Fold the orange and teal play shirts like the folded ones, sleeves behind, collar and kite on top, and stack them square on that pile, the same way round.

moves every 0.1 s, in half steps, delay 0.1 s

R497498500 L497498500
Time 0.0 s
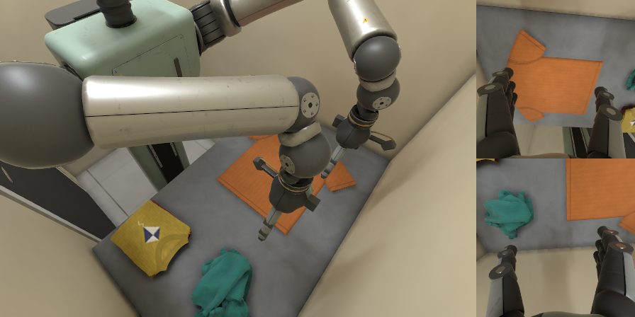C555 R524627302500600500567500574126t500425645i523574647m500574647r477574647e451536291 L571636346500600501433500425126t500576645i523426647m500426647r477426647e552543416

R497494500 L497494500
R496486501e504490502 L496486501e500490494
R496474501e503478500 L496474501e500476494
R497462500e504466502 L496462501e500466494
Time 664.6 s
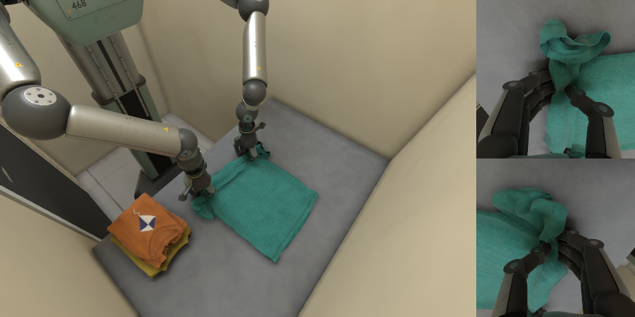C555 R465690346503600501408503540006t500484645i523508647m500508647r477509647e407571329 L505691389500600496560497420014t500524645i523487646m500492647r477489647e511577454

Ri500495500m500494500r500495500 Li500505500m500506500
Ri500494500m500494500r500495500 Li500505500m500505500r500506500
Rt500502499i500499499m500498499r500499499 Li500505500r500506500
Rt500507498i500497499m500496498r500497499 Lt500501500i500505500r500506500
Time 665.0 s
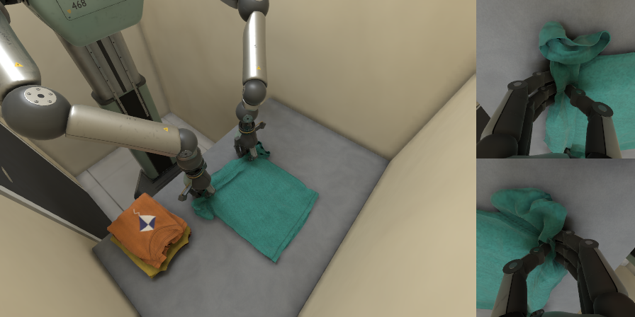C555 R465690346503600501408503540002t500483645i523503647m500503648r477503647e407571329 L505691389500600496560496420008t500523645i523492647m500498647r477495647e511577454

Rt500513495i500496497m500493496r500495497 Li500505500m500502499
R496504501t500515494i500494497m500492496r500494497 Li500505500
Lt500497499i500501499m500502499r500502499
Lt500492498i500502498m500504498r500504498
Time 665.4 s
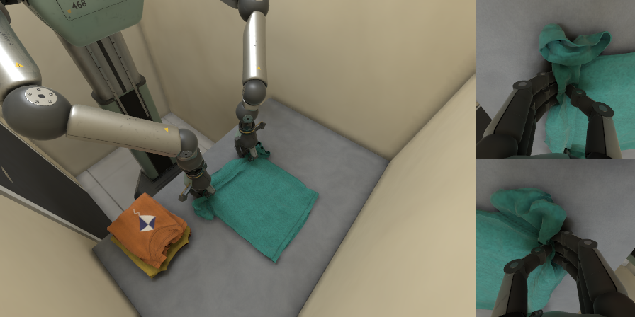C555 R465690346503600501408503540000t500486644i523499644m500504647r477499644e407571329 L505691389500600496560497420007t500524645i523498647m500499647r477500647e511577454

R496504501t500512495 Lt500487496i500503497m500507497r500506497
Lt500487496i500504498r500506497
hold
hold
L496506504t500489497
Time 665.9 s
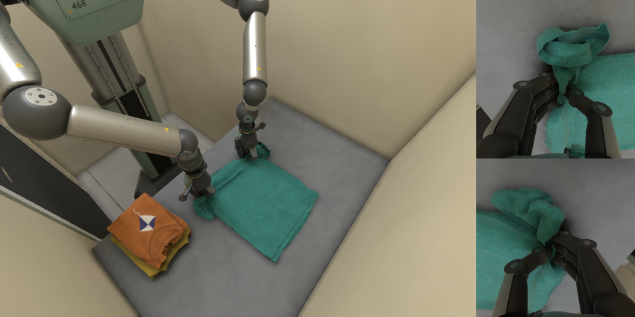C555 R465690346503600501408503540000t500487644i523498644m500504647r477498644e407571329 L505691389500600496560497420002t500520644i523501644m500500647r477504645e511577454

R496504498
L498504504
Li500501500
R497504500 L497506503
hold
R497504497 L498506504m500508496
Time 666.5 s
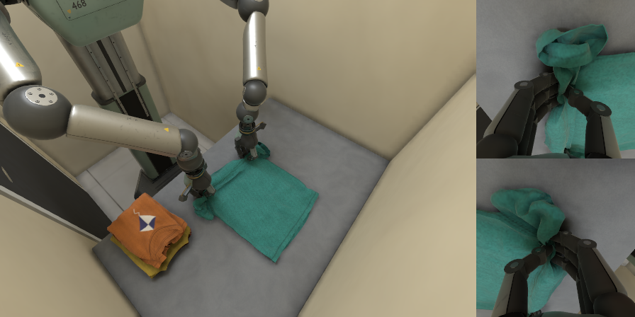C555 R465690346503600501408502540000t500487644i523498644m500505647r477498644e407571329 L505691389500600496560497420002t500519644i523502644m500499647r477504645e511577453

hold
L500504503
hold
R497504497
Lt500490496
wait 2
R499498499499502501500 L497498503
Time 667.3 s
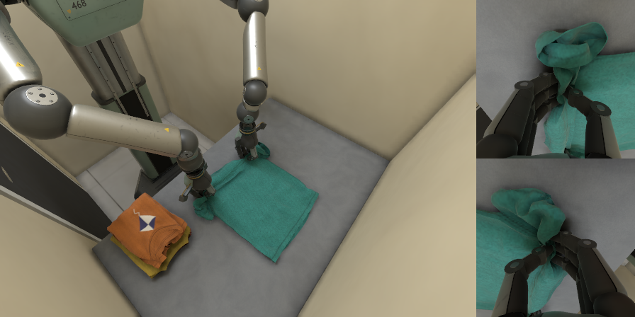C555 R465690346503600501408502540000t500487644i523498644m500505647r477498644e407571329 L506691389500600496559497420002t500518644i523502644m500499647r477504645e511577453

R499492499499504501500 L497488503503498500500
R497484500 L497480503503498500500
R496480501500504500500 L497476503503498500500
R497478503499506501500 L496476504503498500500
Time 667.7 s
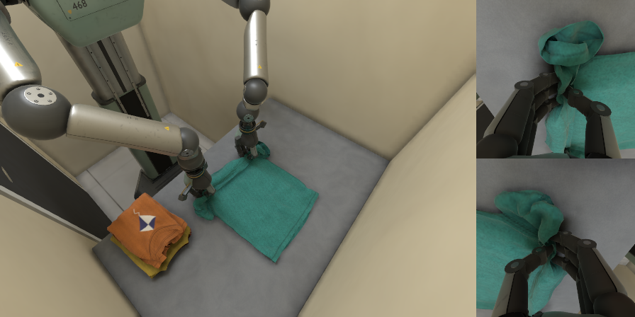C555 R465688345502600501409502541000t500488644i523498644m500505647r477498644e407570329 L505689389499600497560498420002t500518644i523502644m500498647r477504645e511576453

R496480504 L496476504503498500500
R496480504500504503500 L494478505503498500500
R496482504500506503500 L494480505504498499500
R496482504499506501500 L494482505503498500500
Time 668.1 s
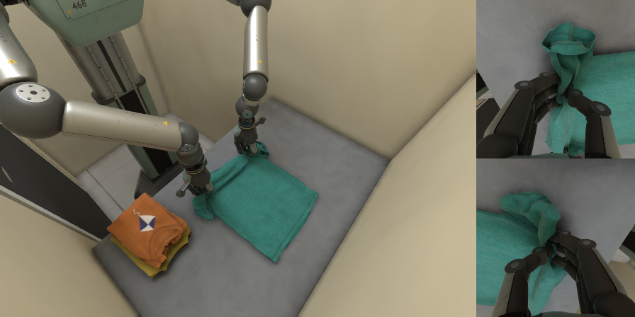C555 R465684346501600500411500545000t500488644i523497644m500505648r477498644e407568328 L505684390499600500561500421002t500518644i523502644m500498647r477504645e512574453

R493484504499504501500 L491482505
R490484507500504500500 L488484511500498500500
R487486509 L484486512
R485488511500502500500 L482488513501498499500
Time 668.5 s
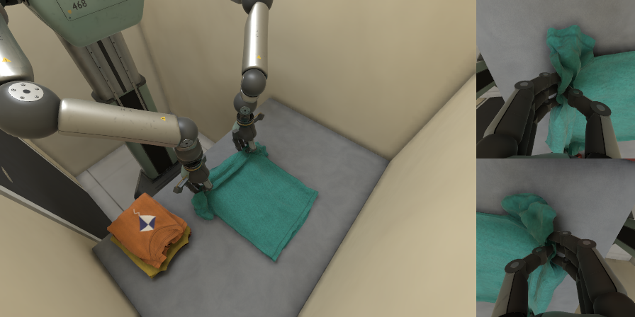C555 R463681347500600500412500548000t500488644i523497644m500505648r477498644e406567327 L503681391499600500562501422002t500518644i523502644m500498647r477504645e513572455

R485490511500502500500 L482490513
R487492509500504500500 L482492513500498500500
R488492508 L484494512
hold
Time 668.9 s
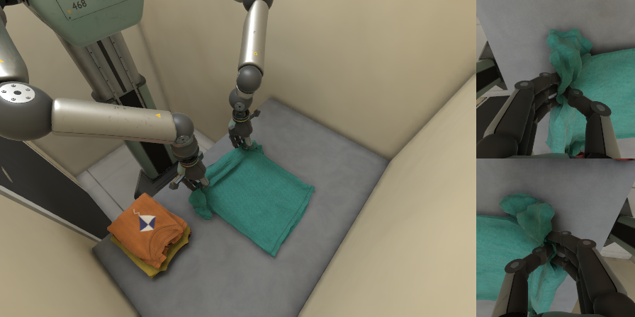C555 R461679349500600500413500550000t500488644i523497644m500505648r477498644e404566325 L500679394500600501564501423002t500518644i523502644m500498647r477504645e514572457

L496498504
hold
hold
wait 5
L497496503t500493498i500497501m500504498r500498500
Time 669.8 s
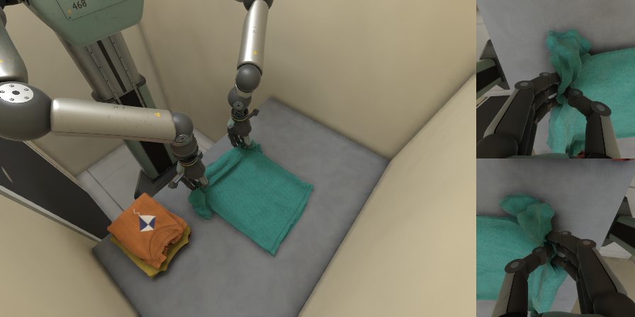C555 R460679349500600500413500550000t500488644i523497644m500505648r477498644e404566325 L499679395500600501564501423002t500518644i523502644m500498647r477504645e514572458

R496498501 L498492504t500502500i500484503m500490500r500484502
L498490507t500512501i500474503m500481500r500476502
L498490507t500515501i500472501m500477499r500474501
Rr500499500 L498490507t500513501i500480500m500481499r500481500
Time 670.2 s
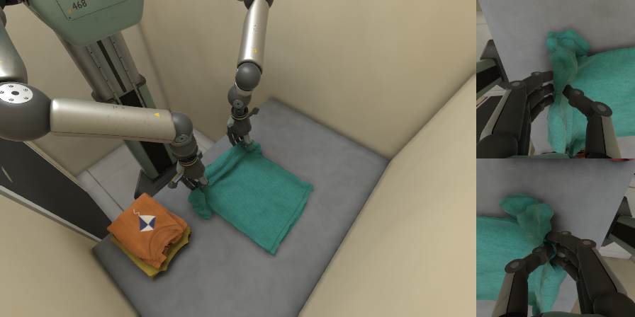C555 R460679349500600500413500550000t500488644i523497644m500505648r477498644e404566324 L499678395500600501564501423017t500522644i523485647m500487647r477488646e515572458

L498490507m500486500r500485500
L497492508499500499500i500495500
L497492506
hold
